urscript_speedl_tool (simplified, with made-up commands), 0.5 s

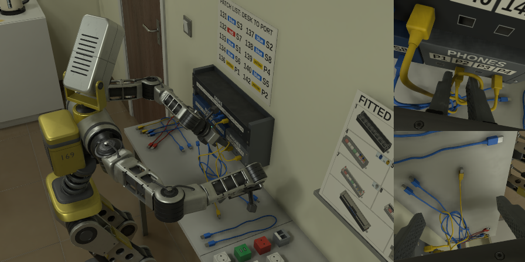R 125 1060 1130, -22 85 48, -90 0 -43, 100. L 103 1036 1403, 64 71 30, 43 0 -90, 21. Base. Camera 1245, 0 57 82, 100 0 0

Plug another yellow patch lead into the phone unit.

right: speedl(in_tool([0.000, 0.000, 0.000, 0.00, 0.00, 0.00]), a=5)
right: rq_move(23)
left: speedl(in_tool([0.002, -0.001, -0.025, 0.00, 0.00, 0.00]), a=5)
left: rq_move(207)
set_base([0.000, 0.000, 0.000])
